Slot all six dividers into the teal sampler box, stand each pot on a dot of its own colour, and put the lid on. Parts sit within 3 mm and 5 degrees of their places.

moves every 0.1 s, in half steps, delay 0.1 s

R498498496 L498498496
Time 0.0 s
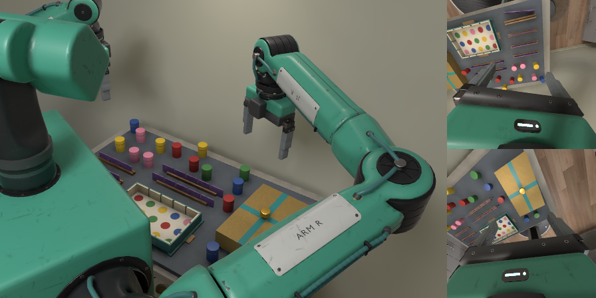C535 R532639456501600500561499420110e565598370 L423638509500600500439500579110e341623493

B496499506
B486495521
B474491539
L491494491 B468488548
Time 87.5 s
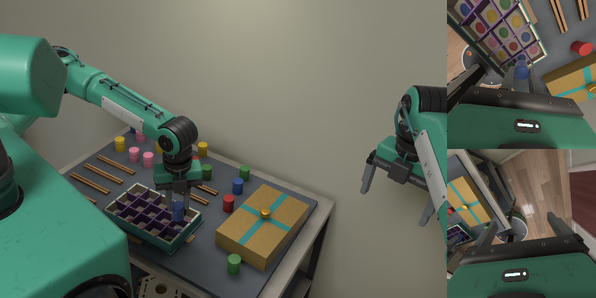C535 R590639407500600500572499430110e579605317 L482688452500600501597500523030e402620499

L498558501
L497554499
L497536499
L497520499499500498516
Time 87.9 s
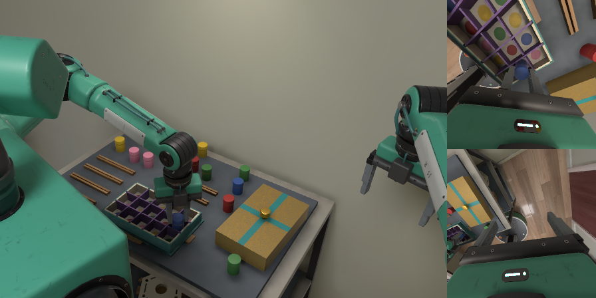C535 R590639407500600500572499430110e579605317 L482700452500600500597500523030e404626499

hold
L497502499500500500500
L500498500
L500492500
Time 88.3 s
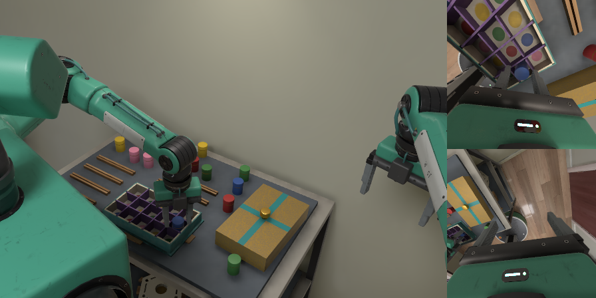C535 R590639407500600500572499430110e579605317 L482702452500600500597500523046e403626499

L499468498
L503446501
L527446521
L558462542e531476497
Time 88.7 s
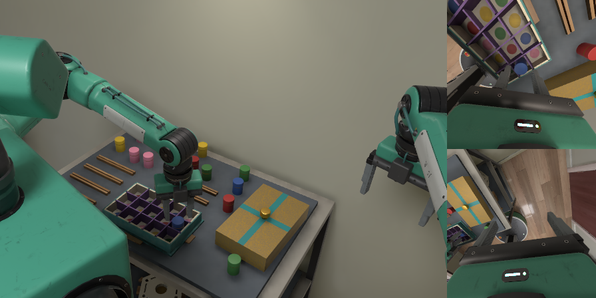C535 R590639407500600500572499430110e579605317 L483694453500600500597500523046e403624499

L579482559
L589492565
L591500566
L588502563
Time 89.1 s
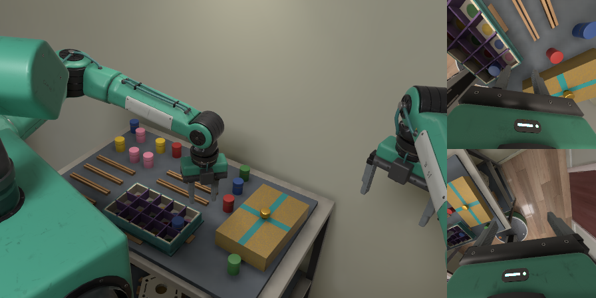C535 R590639407500600500572499430110e579606317 L502691467499600500597501523046e414621497

L573510555e558506483
L557516542
L533518525
L514518511
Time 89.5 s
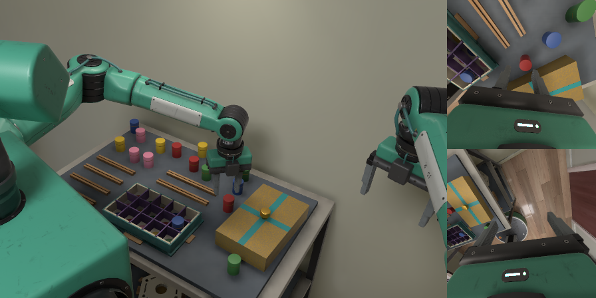C535 R590639407500600500572499430110e579606317 L514694476499600500597501523046e423622495

hold
hold
hold
hold
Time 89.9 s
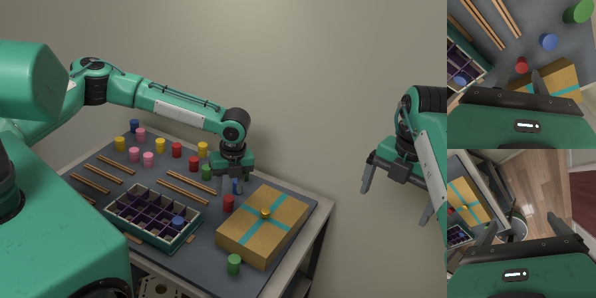C535 R590639407500600500572499430110e579606317 L515696477500600500597500523046e424624494

L499520498
L499538498502500499500
L497536499
L497520499
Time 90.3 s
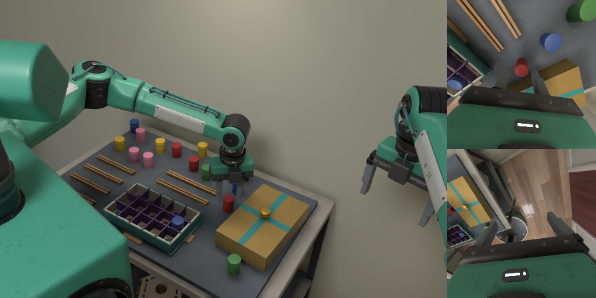C535 R590639407500600500572499430110e579606317 L515701477500600501597500523046e425626494

hold
hold
hold
L498498501500500500478
hold
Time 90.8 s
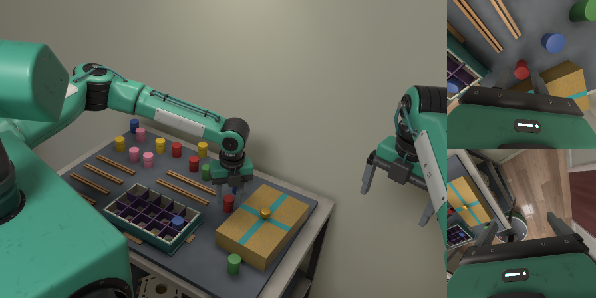C535 R590639407500600500572499430110e579606317 L515702477500600501597500523046e425628494

hold
hold
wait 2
L497488499499500498490
L497466499
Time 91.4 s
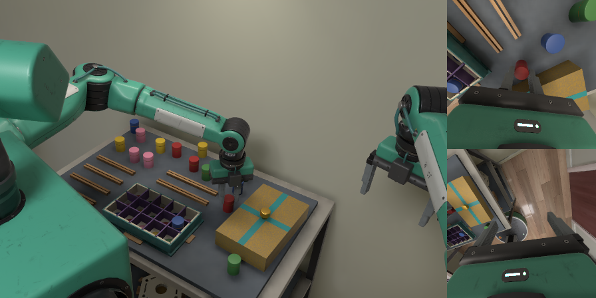C535 R590639407500600500572499430110e579606317 L515702477500600501597500523030e425628494

L489444496500500500500
L475426487e482462508
L450428477e460460514
L424444468e440466518
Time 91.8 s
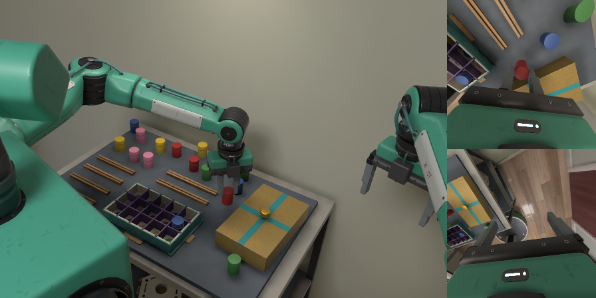C535 R590639407500600500572499430110e579606317 L513693476500600501597499523030e422623495

L408470461
L400486458
L397496457
L396500455
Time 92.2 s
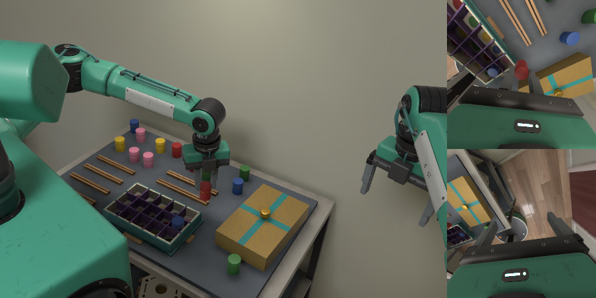C535 R590639407500600500572499430110e579606317 L493685467501600501597499523030e404618499

L405504460e435498507
L421508466
L445512475498500501500
L467516484
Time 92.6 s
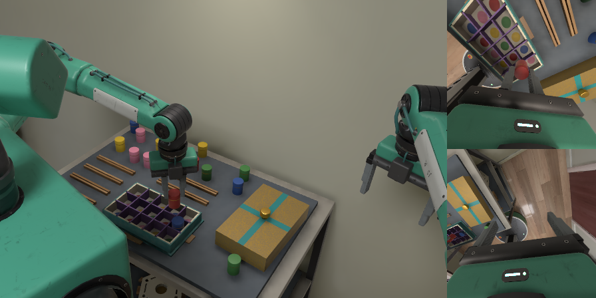C535 R590639407501600500572499430110e579605317 L477685460501600501597499523030e394617500

L484510494
hold
L497500497
hold
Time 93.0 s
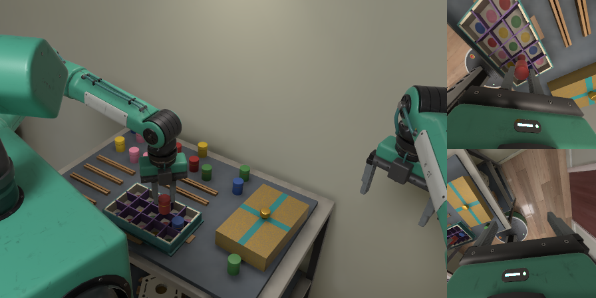C535 R590639407500600499572499430110e579605317 L473688458500600500597500523030e390619500

hold
L500522500
L500546500
L497558499
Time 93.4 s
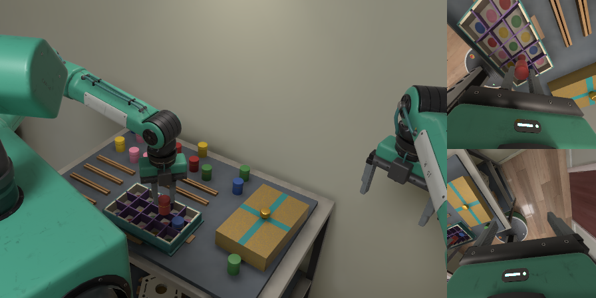C535 R590639407500600500572499430110e579605317 L473691458500600500597500523030e391622500

L497554499
L497538499
L497520499500500500516
L499506498
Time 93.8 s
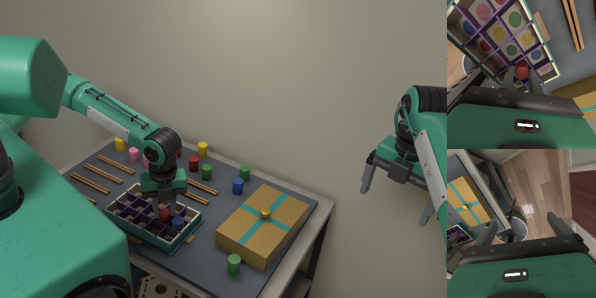C535 R590639407500600500572499430110e579605317 L473701458500600500597500523034e391626500

hold
hold
L497494499
L497470499
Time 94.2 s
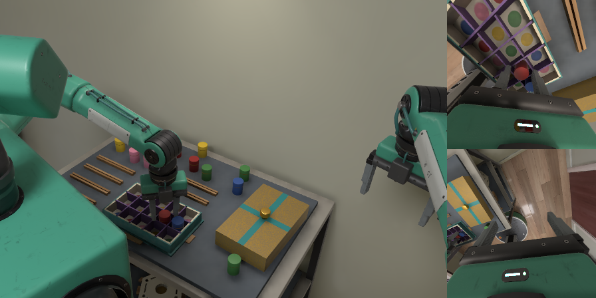C535 R590639407500600500572499430110e579605317 L473701458500600500597500523046e392626500

L502446504
Re500502504 L516446530e500468500
L529462559
L538480579
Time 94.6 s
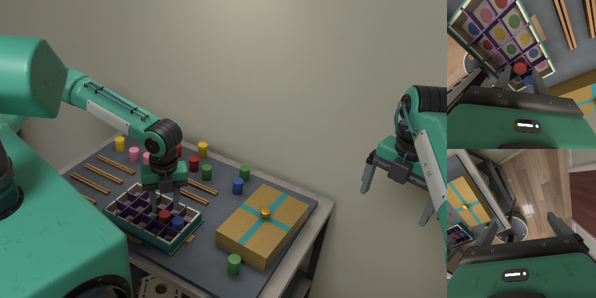C535 R590639407500600500572499430110e579605317 L474693460500600500597500523046e391622500

L542492588
L546498591
L546498591502500499500e529498500
L546498591e532496499
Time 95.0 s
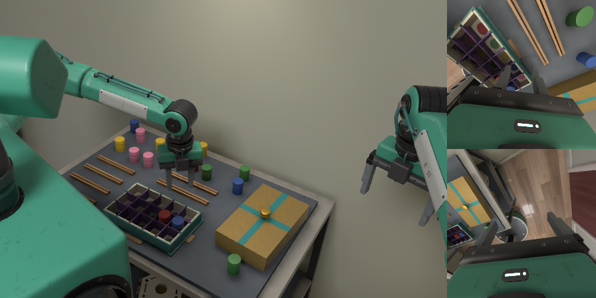C535 R590639407500600499572499430110e579605317 L484691481500600500597500523046e394621500

L546498591
L544502592
L543504590
L536510576
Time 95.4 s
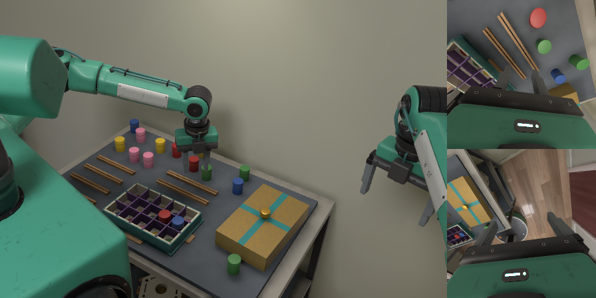C535 R590639407500600500572499430110e579605317 L493691500500600500597500523046e402622500

L527516556
L517518532e531508495
L506516513
L501508502
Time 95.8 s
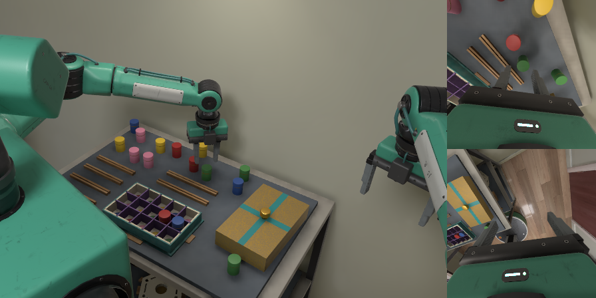C535 R590639407500600500572499430110e579605317 L499694510500600500597500523046e406623499

hold
hold
hold
L499520498
L498536496
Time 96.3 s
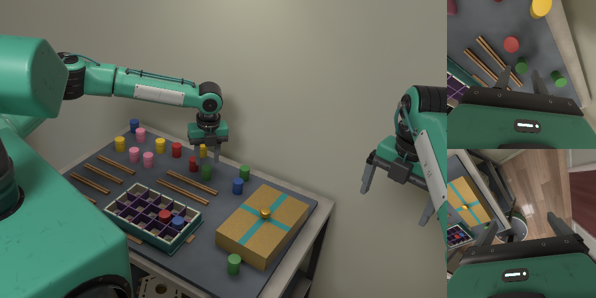C535 R590639407500600500572499430110e579605317 L499696511500600500597500523046e407624499

L498536496
L497518499
L497508499
hold
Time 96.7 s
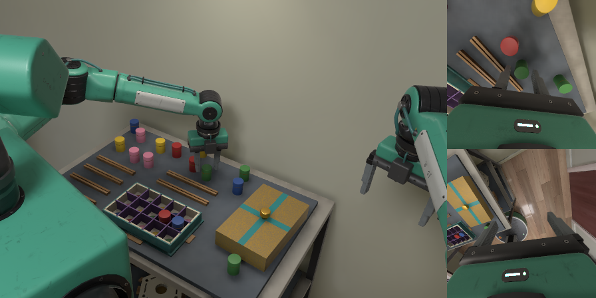C535 R590639407500600500572499430110e579605317 L499702511500600500597500523046e408627498

hold
L499496498502500499478
hold
L499498498500500500500
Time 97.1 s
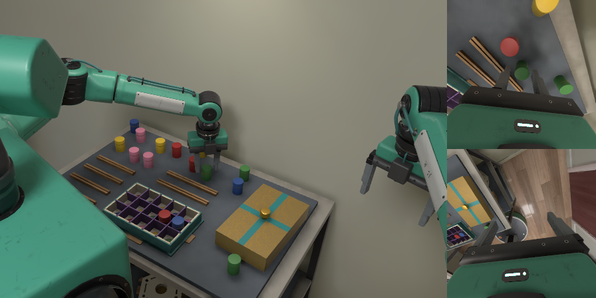C535 R590639407500600500572499430110e579605317 L499702510500600501597499523036e408627499

hold
L497494499
L497478499
L497456497500500500490
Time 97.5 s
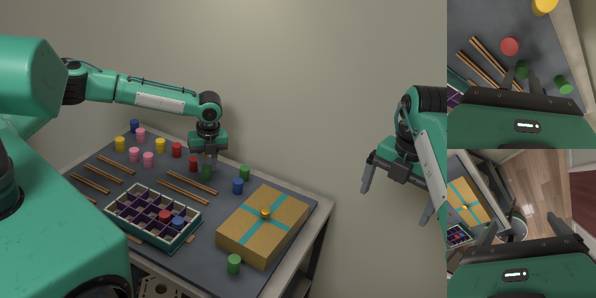C535 R590639407500600500572499430110e579605317 L499702510500600500597500523030e408627498

L489436490e488470503
L475428478e474464505
L455438463e459466506
L438456451
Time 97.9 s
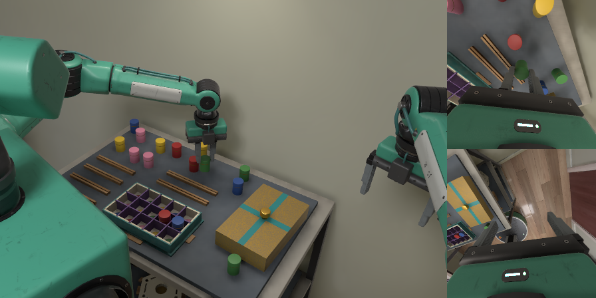C535 R590639407500600500572499430110e579605317 L496689508500600501597499523030e401619500

L428476443
L424488440
L421498437
L423500436498500501500
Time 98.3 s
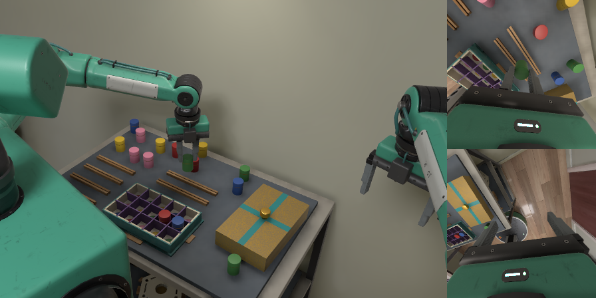C535 R590639407500600500572499430110e579605317 L483685498501600501597499523030e390618500

L423500436e437496496
L426502439
L437506447
L449510460
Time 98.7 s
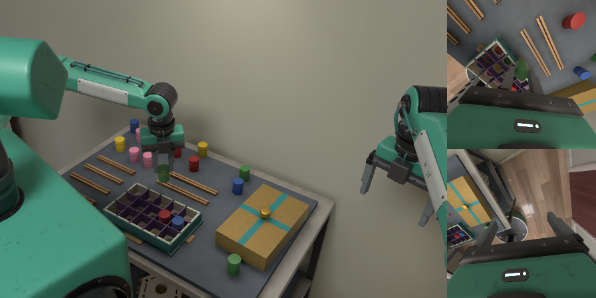C535 R590639407500600499572499430110e579606317 L468685485501600501597499523030e376618499

L466512474
L483512486
hold
L498502496
